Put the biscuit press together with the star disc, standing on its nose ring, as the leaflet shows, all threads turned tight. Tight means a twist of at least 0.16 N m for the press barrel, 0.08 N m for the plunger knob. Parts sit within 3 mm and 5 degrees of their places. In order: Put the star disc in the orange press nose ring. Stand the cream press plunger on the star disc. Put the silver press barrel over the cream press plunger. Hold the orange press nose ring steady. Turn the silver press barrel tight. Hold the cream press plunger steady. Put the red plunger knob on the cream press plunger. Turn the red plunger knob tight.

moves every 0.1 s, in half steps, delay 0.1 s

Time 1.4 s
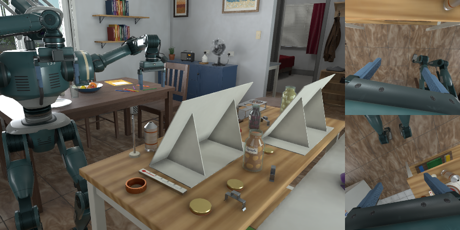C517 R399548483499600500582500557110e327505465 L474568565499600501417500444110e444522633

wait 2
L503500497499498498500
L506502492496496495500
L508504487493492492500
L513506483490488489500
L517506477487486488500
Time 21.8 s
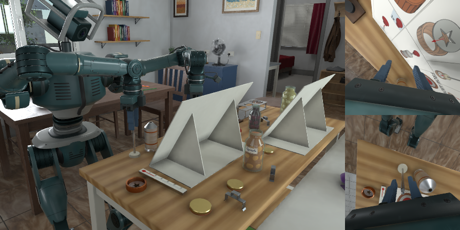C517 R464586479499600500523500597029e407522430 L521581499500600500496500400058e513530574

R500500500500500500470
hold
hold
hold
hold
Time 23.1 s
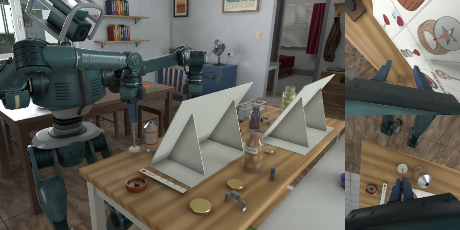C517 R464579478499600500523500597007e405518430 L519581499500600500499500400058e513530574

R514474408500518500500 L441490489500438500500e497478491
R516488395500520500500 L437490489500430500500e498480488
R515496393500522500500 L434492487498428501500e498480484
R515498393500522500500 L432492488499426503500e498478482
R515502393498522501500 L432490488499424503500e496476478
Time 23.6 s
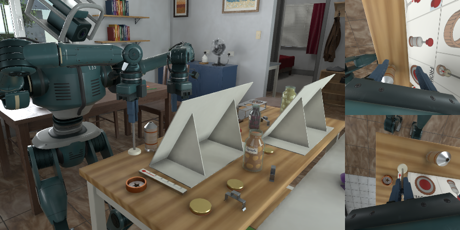C517 R468572454499600501538500592007e398518424 L503578496501600500552500415072e513525571

R515512397497520499500 L434492487499424503500e495474474
R514520408499518498500 L434498487501426502500e496472470
R510524433500512500500 L437506489500430500500e495472468
R506526458498506501500 L441512489498436501500e495476468
R504518482 L453520493499454503500e496484472
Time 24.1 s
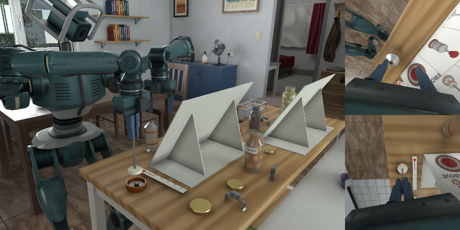C517 R472576428499600501553500585007e397523420 L486577493501600500595500468072e512518563

L466524495501474502500
L482516496
hold
L500500500498500501500
hold
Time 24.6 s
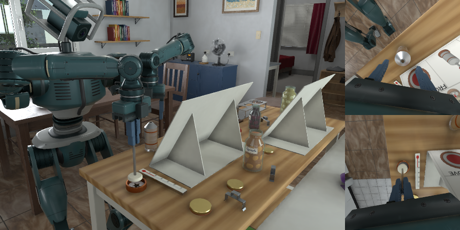C517 R472578426499600500554500584007e397524420 L478581492500600500600500490072e511515558

hold
hold
R503510501 L499514504
R503520503 L501532508
R503524503 L503542508501500502500
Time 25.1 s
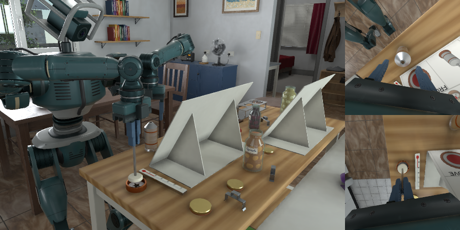C517 R473580426499600500554500584007e397524420 L478583492500600500600500490072e512516558

R503522501 L501544504
R501522502 L499542503
R500520500 L500534500
R500510500 L500518500
L500506500
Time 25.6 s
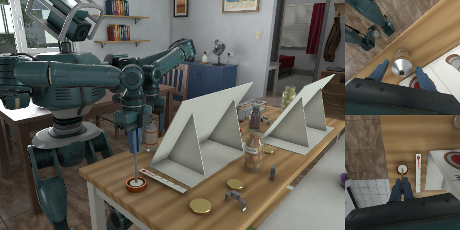C517 R473585427499600500554500584007e398527420 L478594493499600500600501490072e513520557

hold
L500500500500500500473
hold
hold
hold
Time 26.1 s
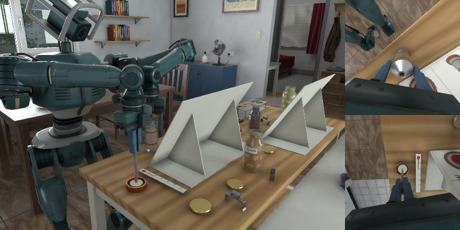C517 R473585427499600500554500584007e398527420 L478594493499600500600501490053e514521557

hold
hold
L500500500500500500493
hold
hold
hold
R500504500500500500527
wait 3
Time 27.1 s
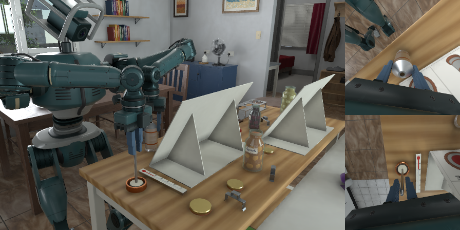C517 R473586427499600500554501584021e398527420 L478594493499600500600501490050e514521557

hold
hold
R500488500 L500488500
R500466500 L500470500
R497448499504512505540 L500454494e491476505
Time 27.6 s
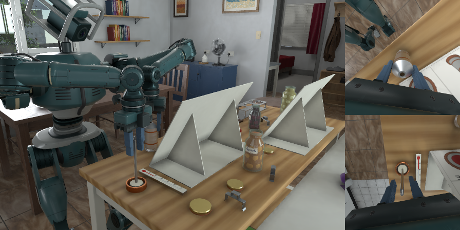C517 R473585427499600500554500584034e398527420 L478593493499600500600501490050e513520557

R495438498511532513540 L497446484500498500500
R493444492517550517540 L494444470500484500500
R490460482522558520533 L489442457500460500500
R489486476526562518500 L486444448500442500500
R490514472529566515500 L487448445500434500500e473454454
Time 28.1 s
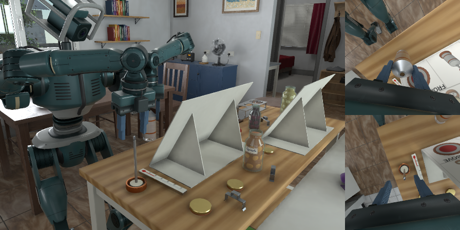C517 R472571425489599513578500562065e402524424 L477579487499600500600501505050e510513553

R491534474530566513500 L488454447501430502500e470456458
R491540480531566510500 L488456449501428502500e469460460
R493542486534566505500 L488458447500428500500e466462459
R493544492534566499500 L486460448500430500500e466464459
R490546497532566495500 L485458446500428500500e464466458
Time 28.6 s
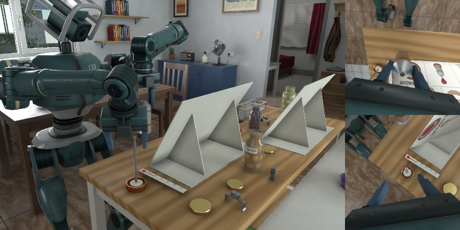C517 R469578419498588547600501504080e400535419 L474567473499600500576500565050e502501541

R490544501531566491500 L487460445500428500500e460468459
R489542504531566487500e384540448 L487462445500428500500e457470458
R489540506530566483500 L487462445500430500500e456474458
R488540508527566480500 L487462445500428500500e454476459
R488540508525568476500 L487462445500428500500e451480458
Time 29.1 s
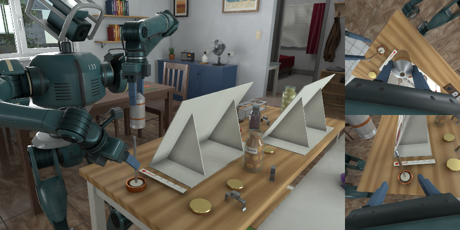C517 R467590419539570559583501445080e372546404 L470556458499600500518500598050e491493529

R487538507520566474500 L486462443500428500500e450484456
R484540508515562471500 L486464443500428500500e450488454
R481536511512548474500 L486470441498432501500e450494450
R479532514507528485500 L485480435500436500500
R487522511502514493500 L487496441500452500500
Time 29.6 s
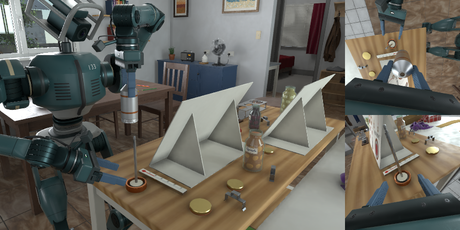C517 R463601421581547535539500408080e345556403 L467546442499600500452500588050e478489516

R495512504 L490512455500476500500
R499502503500500500500 L494516472498492501500
hold
R500500500
L500498500500500500500
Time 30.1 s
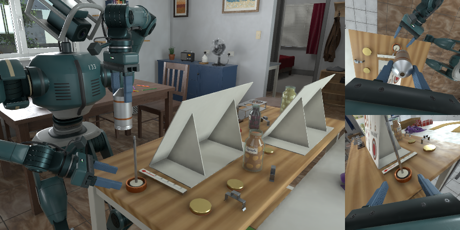C517 R461604422584544530534500406080e342557403 L465547431499600500433500574050e472493506

hold
hold
hold
R515506505 L511504494500492500500
R529514509 L523512486500484500500
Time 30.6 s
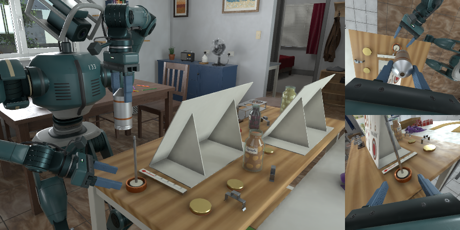C517 R461604422584544531534500406080e342557403 L465547431499600500433500574050e471493506

R534520511 L535526479502476499500
R536520513 L538538476501472497500
R536518513 L527560482499480498500
R536518513 L514578491500490500500
R531516510 L505586496
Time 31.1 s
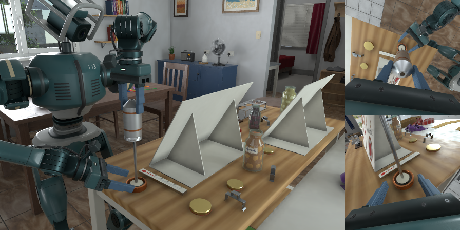C517 R470609426584544531534501406080e352560403 L472556427500600501420500560050e473499501

R526514508500500500460 L499584498
R515508505500500500460 L500574500
R505502502500500500460 L500564500
R500500500500500500460 L500552500
R500500500500500500490 L500542500
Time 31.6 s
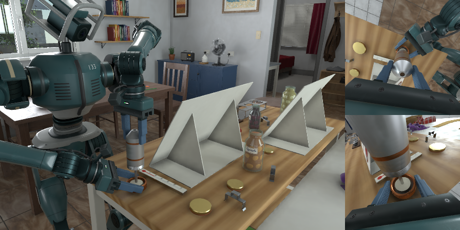C517 R475612428584544531534501406063e358562404 L473578426500600501419499559050e477505498

R500500500500500500490 L500536500
R500500500500500500490 L500532500
L498518501
hold
L500498500
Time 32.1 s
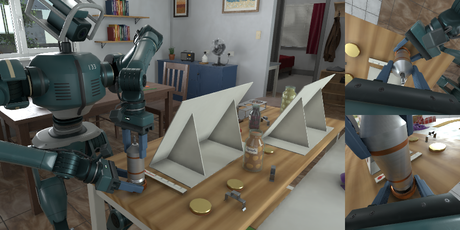C517 R475612428584544531534501406062e358562404 L473587426500600501419499559050e478508496

hold
hold
L500500500500494500500
L501502502500488500500
L501504502500484500500
L500506500500480500500
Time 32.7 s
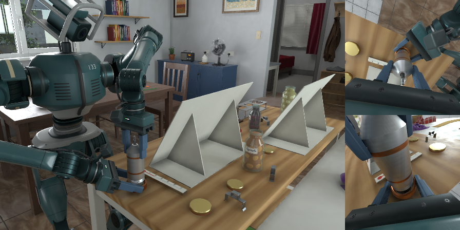C517 R475612428584544531534501406062e358562404 L473587426500600501417499555050e478508497

L500510500500482500500
L500514500500488500500
L498516501500494500500
L500516500500502500500
L500512500500524500500
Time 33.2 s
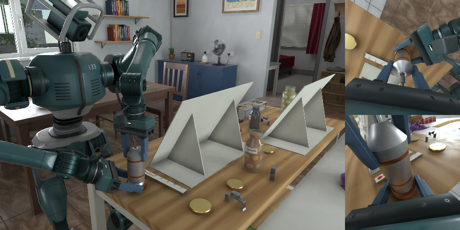C517 R475612428584544531534501406062e358562404 L473591426500600501410500544050e477509496

L501506502500550500500
L503506501500576500500e532526506
L503506501500596500500
L503506501500604500500
L503506501500604500500
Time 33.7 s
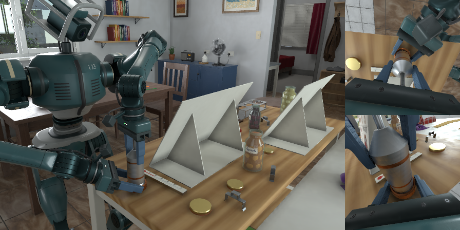C517 R475612428584544531534501406062e358562404 L473591426500600501445499584050e482513496

L503506501500608500500
L504506501500606500500
L504506501500606500500
L504506501500606500500
L504506501500606500500
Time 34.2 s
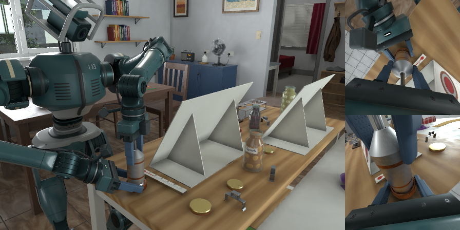C517 R475612428584544531534501406062e358562404 L472591426500600501539499592050e487518497

L504506501500606500500
L504506501500606500500
L504506501500606500500
L504506501500606500500
L504506501499606498500e507512502
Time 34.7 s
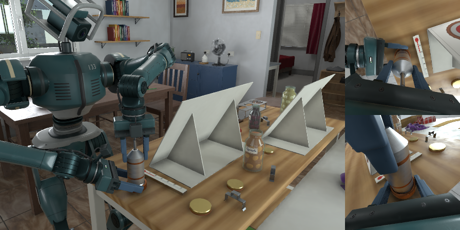C517 R475612428584544531534501406062e358562404 L473591426500600501598500518050e490523498

L504506501499606498500
L504506501500606500500
L504506501500608500500
L504506501500606500500
L503506501499606498500
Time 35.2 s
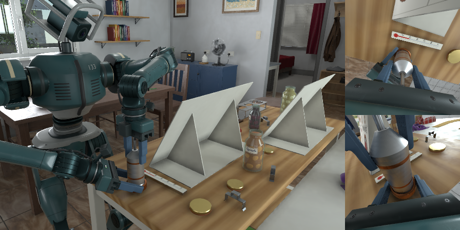C517 R475612428584544531534501406062e358562404 L473592426500600500569501428050e492527498

L503506501499608498500
L503506501500608500500e501506497
L503506501502606499500
L503506501499606498500
L503506501499606498500
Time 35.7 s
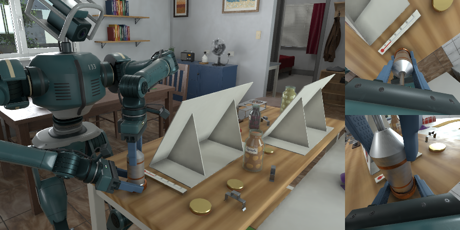C517 R475612428584544531534500406062e358562404 L473592426500600500478500403050e493530498

L503506501500606500500
L503506501502604499500
L503506501500592500500
L503506503500572500500
L503506503500542500500
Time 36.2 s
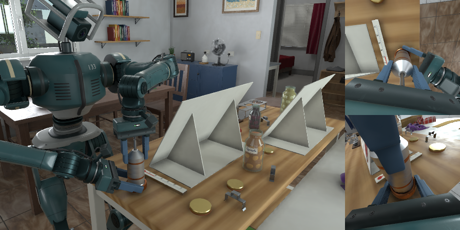C517 R475612428584544531534500406062e358562403 L473592426500600500408500461050e494533498

hold
hold
L503506503502500499511
hold
hold
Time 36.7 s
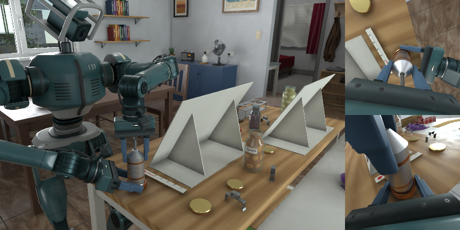C517 R475612428584544531534500406062e358562403 L473592426500600500402500478054e494534498

hold
L500500500500494500500
L500500500500458500500
L500498500500420500500
L500498500500402500500e495484498
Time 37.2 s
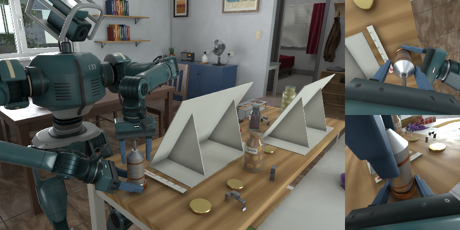C517 R475612428584544531534501406062e358562404 L473593427500600501406500465061e494534498

L499500498500398500500
L499500498500400500500
L500498500500398500500
L500498500500398500500
L500500500500398500500
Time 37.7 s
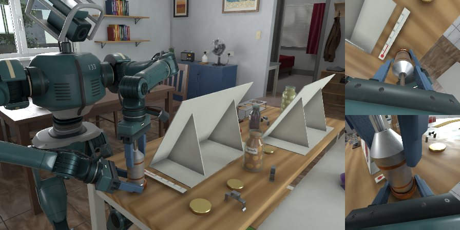C517 R475612428584544531534501406062e358562404 L473592426500600501473501404061e493530498

L500500500500400500500
L500500500500398500500
L498498501500398500500e494482500
L500498500500400500500
L500498500500398500500
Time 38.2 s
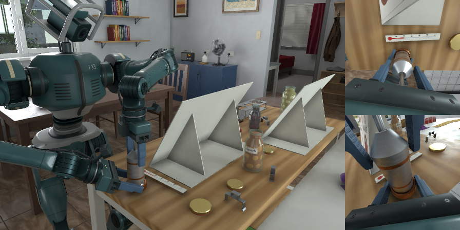C517 R475612428584544531534501406062e358562404 L473592426500600501563500422061e492528498

L500500500500398500500
L500500500500400500500
L500500500500400500500e491482499
L500498500500398500500
L498498501500398500500
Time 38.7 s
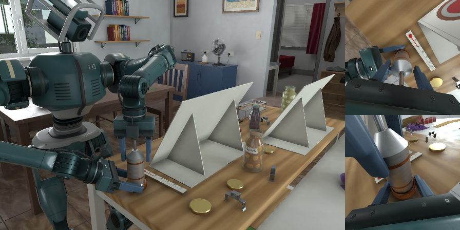C517 R475612428584544531534501406062e358562404 L473592426500600501600500507061e490524498

L500500500500400500500
L500500500500408500500
L499498498500442500500
L500500500500478500500
hold
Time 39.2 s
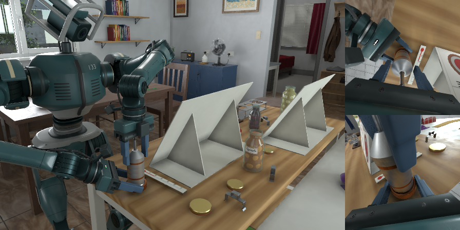C517 R475612428584544531534501406062e358562404 L473591426500600501563499578061e488520498

L500500500500502500484
hold
hold
hold
L501500502500504500500
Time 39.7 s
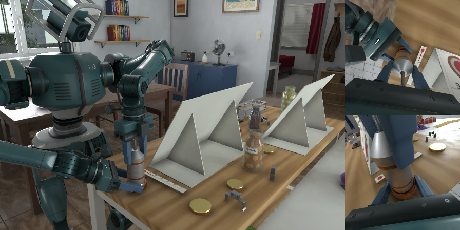C517 R475612428584544531534501406062e358562404 L473592426500600500562500578050e488520498

L501502502500524500493
L501504502500552500504
L501504502502580499500
L503504501502600499500e506514500
L503504501502608499500
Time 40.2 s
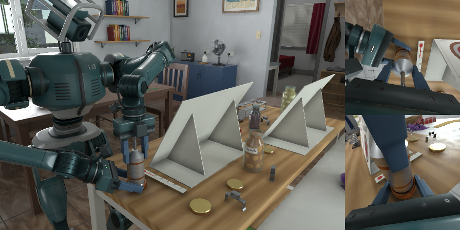C517 R475612428584544531534500406062e358562404 L473592426500600500586500551050e489522498

L503504501500612500500
L503504503500612500500
L503504503502610499500
L503504503501610497500
L503504501502610499500e502510499
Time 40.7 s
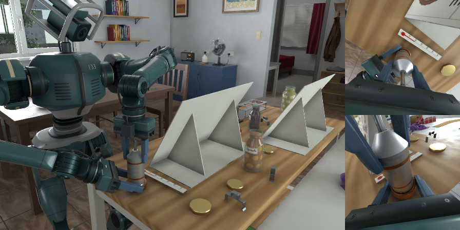C517 R476612428584544531534500406062e358562403 L473592426500600500588500453050e492526498

L505504502502612499500
L505504502500612500500
L505504502499610498500
L504504501501610497500
L504504501501612497500
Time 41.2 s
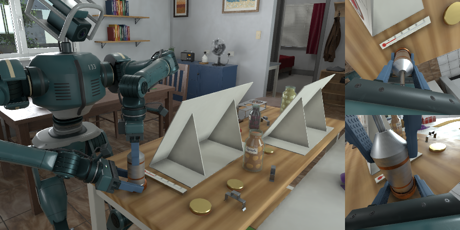C517 R476612428584544531534501406062e358562403 L473592426499600500504500400050e493530498

L504504501502612499500
L504504501500610500500
L504504501499610498500e502506499
L503504501499596498500
L504504501501576497511
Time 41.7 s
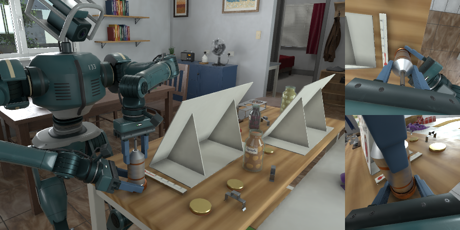C517 R476612428584544531534501406062e358562404 L473592427499600500416499445050e494533498

L504504499502542499500
L502504499502514499500
L498500501
L500498500499494498500
L502498499500458500500
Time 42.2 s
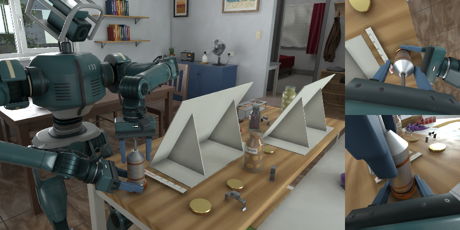C517 R475612428584544531534501406062e358562404 L473592427500600501402500478061e494534498

L500500500500420500500
L500500500500402500500
L500500500500398500500e495484498
L500500500500398500500
L497500499500398500500
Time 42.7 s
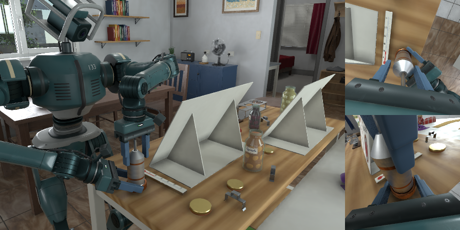C517 R475612428584544531534501406062e358562404 L473592427500600501439501421061e493532498

L498500501500398500500
L500500500500400500500
L502500499500398500500
L499500498500398500500
L498498501500400500500
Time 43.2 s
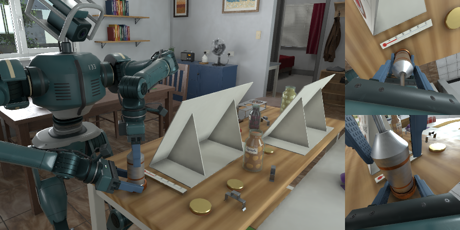C517 R475612428584544531534501406062e358562404 L473592427500600501520501402061e493529498

L500500500500398500500e494482500
L500500500500398500500
L500498500500398500500
L500500500500398500500
L500500500500400500500
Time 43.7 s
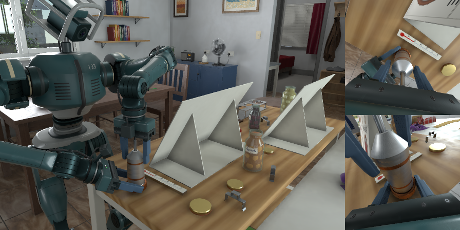C517 R475612428584544531534501406062e358562404 L473592427500600501595500469061e491525498

L500500500500398500500
L500500500500398500500
L499500498500398500500e486480496
L500500500500406500500
L500498500500442500500
